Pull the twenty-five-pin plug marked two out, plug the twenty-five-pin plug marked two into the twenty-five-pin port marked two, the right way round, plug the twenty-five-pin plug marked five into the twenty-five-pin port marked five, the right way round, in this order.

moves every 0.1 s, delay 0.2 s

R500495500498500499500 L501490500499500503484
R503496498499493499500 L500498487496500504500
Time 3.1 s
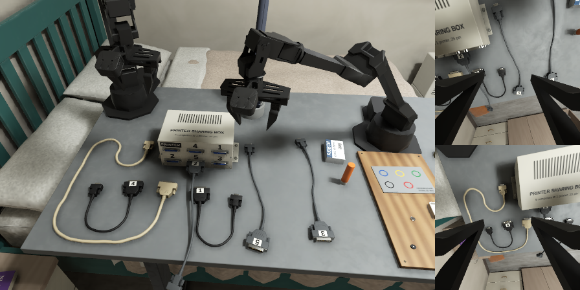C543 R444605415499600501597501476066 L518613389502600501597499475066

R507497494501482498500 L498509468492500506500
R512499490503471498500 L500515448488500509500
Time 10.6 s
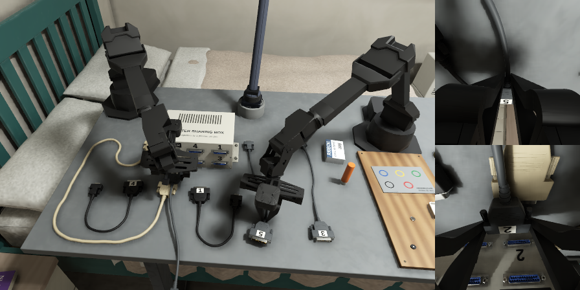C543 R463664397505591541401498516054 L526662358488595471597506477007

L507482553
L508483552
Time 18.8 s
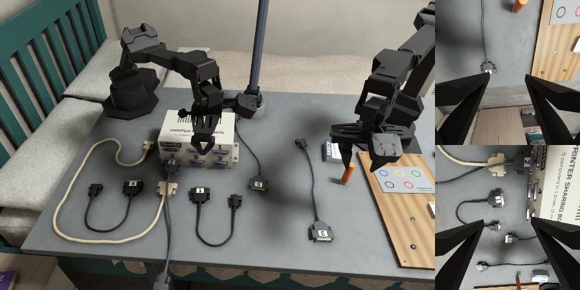C543 R491625385499600499525501597066 L583623362504600491600495496050

R533507495484543497500 L570474508506500506500
R534508496483543495500 L551480509504500505500
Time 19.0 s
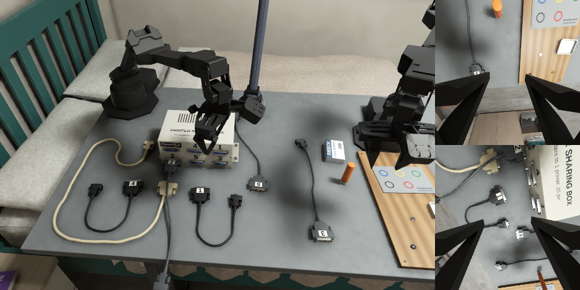C543 R496627384497600493549508587066 L595620361502600496600497495050

R535508497483542494500
R536508499483542491500
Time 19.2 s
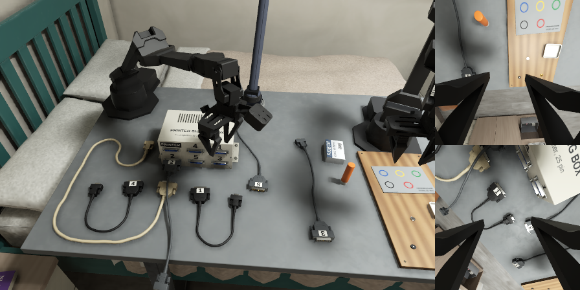C543 R501629384496599485570514570066 L605617362500600500600500495050

R536507499482541489500 L501494504499500502500
R537504500481540486500
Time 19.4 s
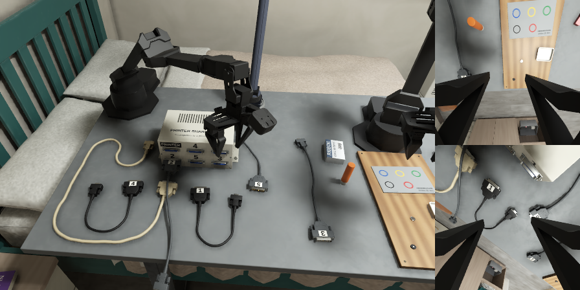C543 R508633384494597476589516542066 L607616363499600501600501495050

R537506502482539485500
R536511505484536484500
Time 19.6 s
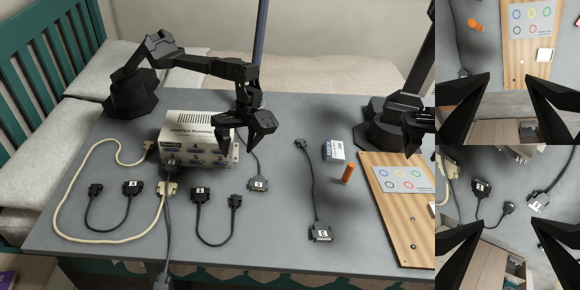C543 R513633384494595469596513523066 L607616363498600501600502495050

R534516506486532485500
R526526505490524489500
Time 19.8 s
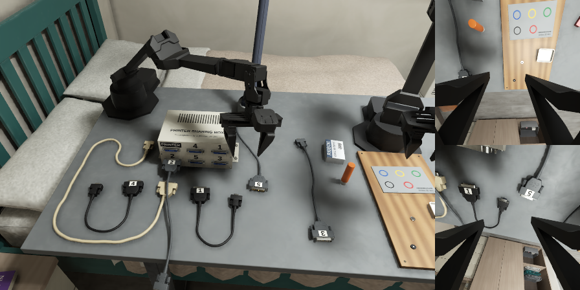C543 R520637385495592461600503494066 L607616363498600501600502495050

R517537503494516494500
R508538501498509499500
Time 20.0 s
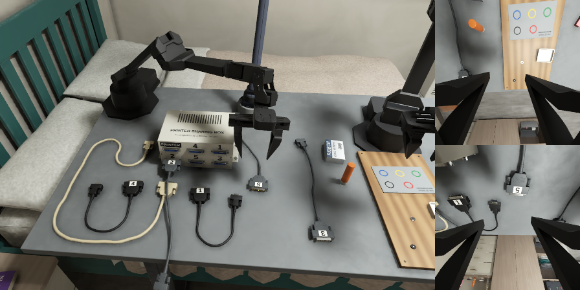C543 R524640386495590458598497483066 L607616363498600501600502495050

R503532499
R501518498
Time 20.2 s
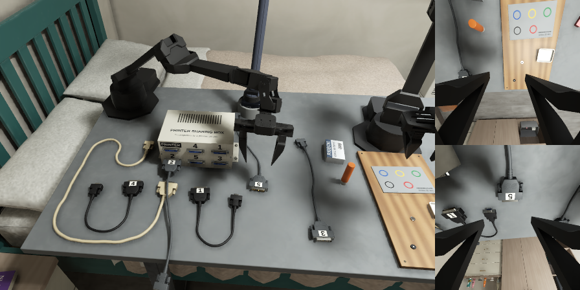C543 R525649386493590457597496475066 L607616363498600501600502495050

R501506499499500500500
R501498499
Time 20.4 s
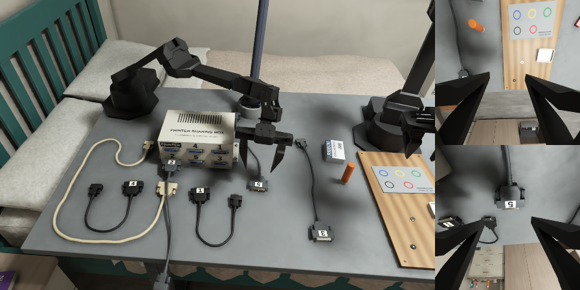C543 R525653386492590458597497475066 L607616363498600501600502495050

hold
R502496498
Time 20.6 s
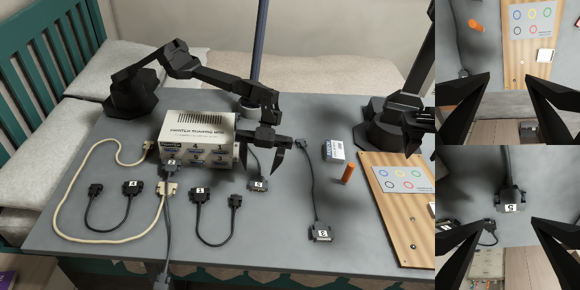C543 R525654386491590458597497475066 L607616363498600501600502495050

R503505494498500498500
R505515489497499497500
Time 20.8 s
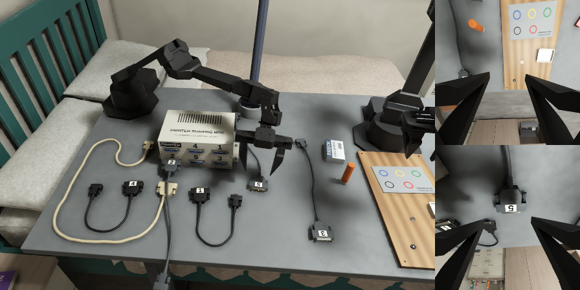C543 R525654386491590458597498475066 L607616363498600501600502495050

R505520488496499497500
R502523490
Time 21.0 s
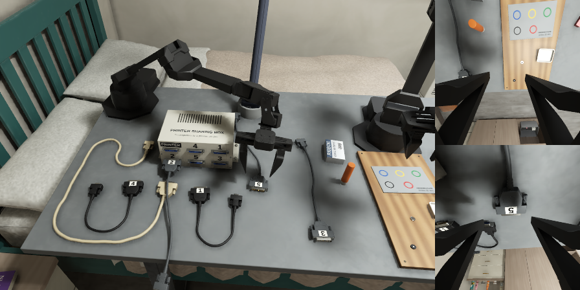C543 R526658385493590457597496476066 L607616363498600501600502495050

R500520493
R500514495
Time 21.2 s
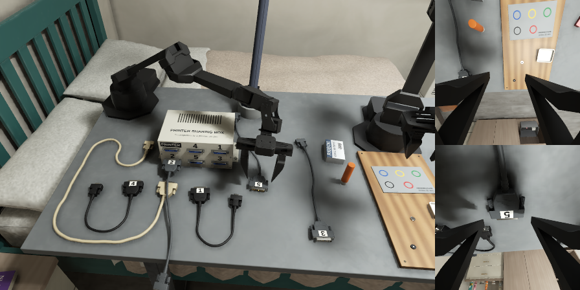C543 R526662384493590456597496476066 L607616363498600501600502495050

R500507497
hold
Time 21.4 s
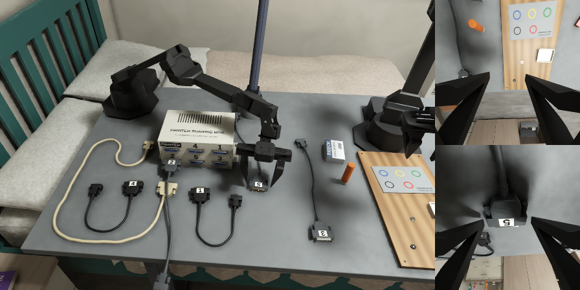C543 R526666384493590456597496476066 L607616363498600501600502495050

hold
hold
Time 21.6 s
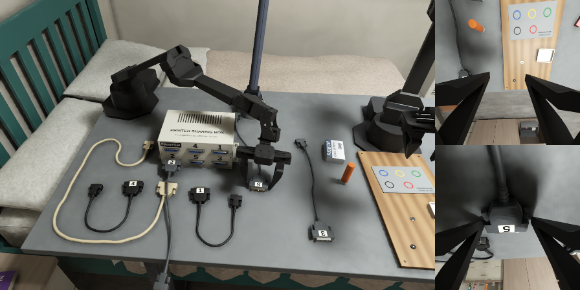C543 R527667384493589455597496476065 L607616363498600501600502495050

R500496497499500498460
R500496497499500498460
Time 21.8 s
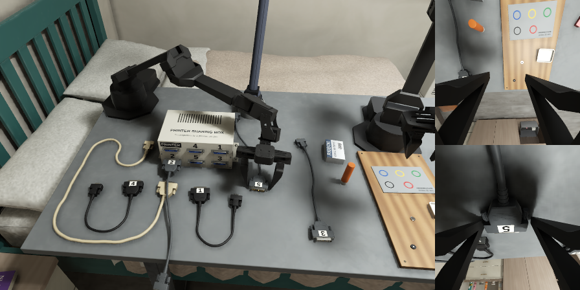C543 R527667384493589455597496476065 L607616363498600501600502495050

R499496497499500499460
R499496497500501499460
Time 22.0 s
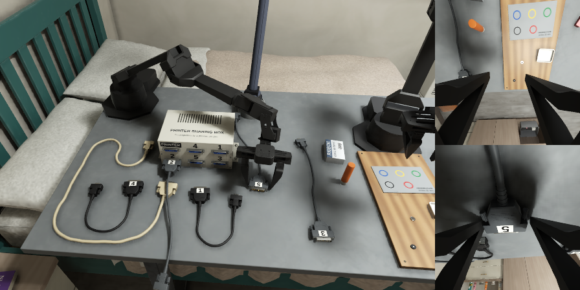C543 R527667384494589455597495477055 L607616363498600501600502495050

R499496497500501499490
R499496497500501499490
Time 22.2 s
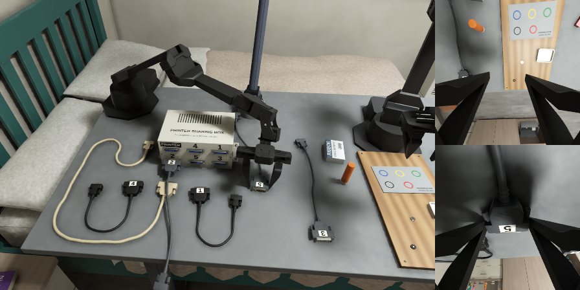C543 R527667384494589455597495477054 L607616363498600501600502495050

R499496497500501499490
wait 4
R499483497499501499500
R499467498
R496444501501501498500
R493421504502501496500
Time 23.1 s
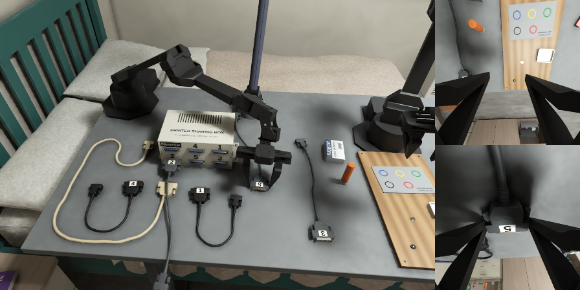C543 R526666384492589456597497476054 L607616363498600501600502495050

R487400510504501494500
R481387515506501493500
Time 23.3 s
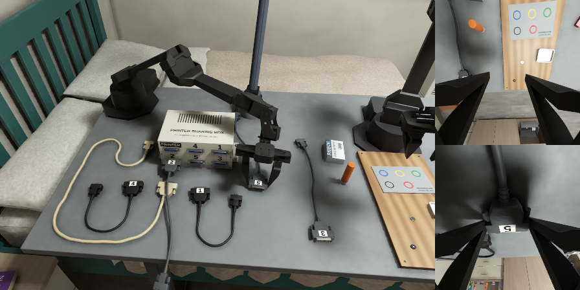C543 R525663385491590458597499476054 L607616363498600501600502495050

R475388522508500492500
R472393527510499492500
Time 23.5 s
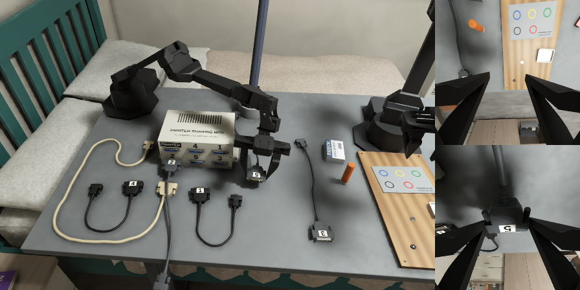C543 R522648388491593463597499476054 L607616363498600501600502495050

R469397532510498492500
R466402537510496493500
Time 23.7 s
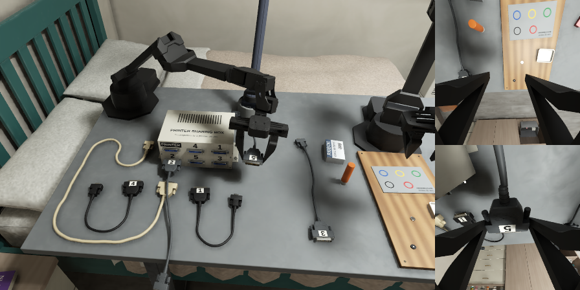C543 R518634392493595470597499476054 L607616363498600501600502495050

R464404540510494493500
R462407543510492493500
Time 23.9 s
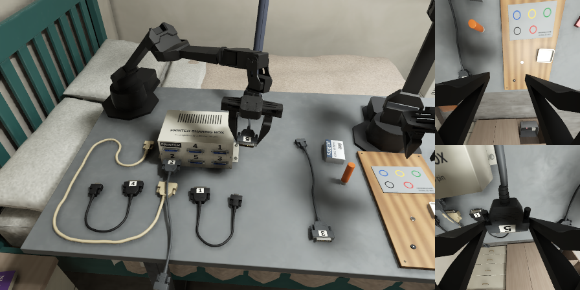C543 R513622398495597477597500478054 L607616363498600501600502495050

R459411545509487494500
R457415544508480494500
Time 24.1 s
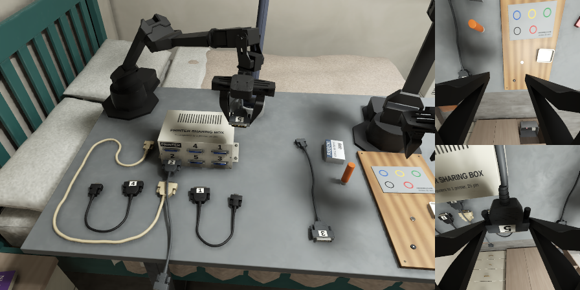C543 R509613402497598482598500481054 L607616363498600501600502495050

R459426537506471495500
R464441527503463496500
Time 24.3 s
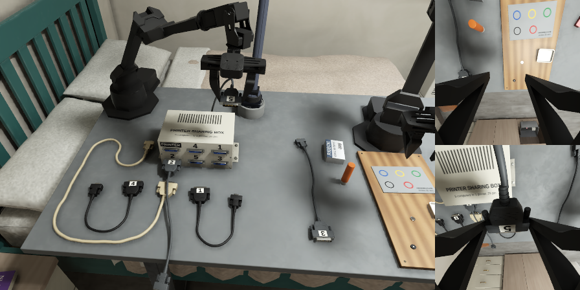C543 R501599411500600491600500492054 L607616363498600501600502495050

R472459514500459497500
R479471505498457498500
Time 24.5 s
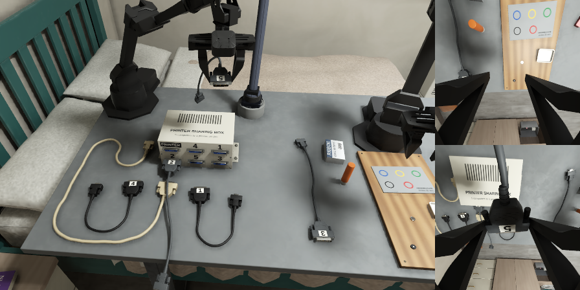C543 R495591415502600495599499512054 L607616363498600501600502495050

R484479499496457498500
R486482496496457499500
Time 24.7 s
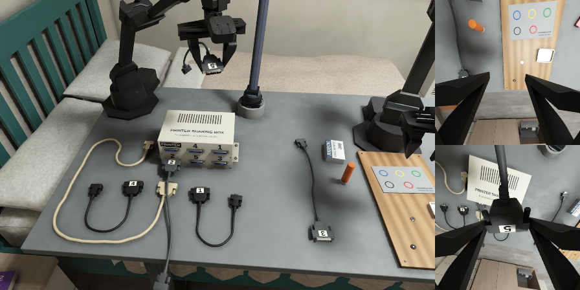C543 R493588416503600497595498531054 L607616363498600501600502495050

R486483495495457498500
R487484494495457499500
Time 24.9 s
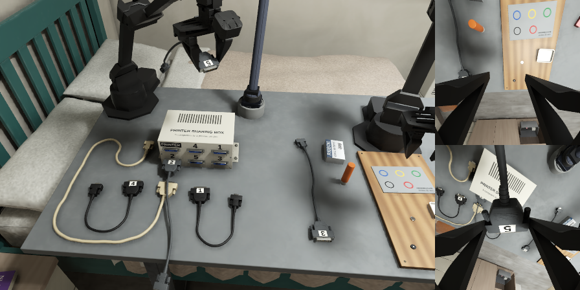C543 R491588415503600497584499555054 L607616363498600501600502495050

R487485494495457499500
R487485494495457499500
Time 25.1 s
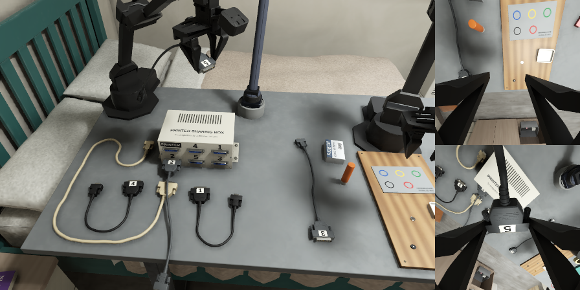C543 R489587414503600497561501579054 L607616363498600501600502495050

R487486494495457499500
R486486493495458499500
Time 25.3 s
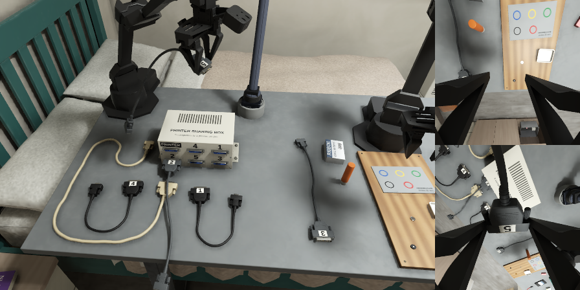C543 R488587413503600497544501590054 L607616363498600501600502495050

R487487491495458499500
R489489487494458499500
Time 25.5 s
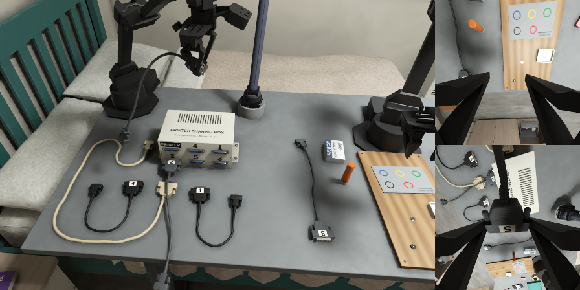C543 R487587411503600497520503598054 L607616364498600501600502495050

R492494479492457498500
R495502468490457498500
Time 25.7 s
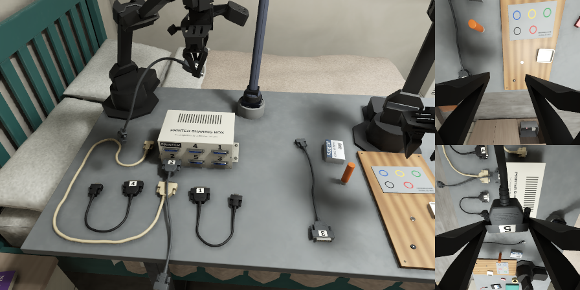C543 R485587409503600496494504600054 L607616364498600501600502496050

R497512453488458498500
R497519441486460499500
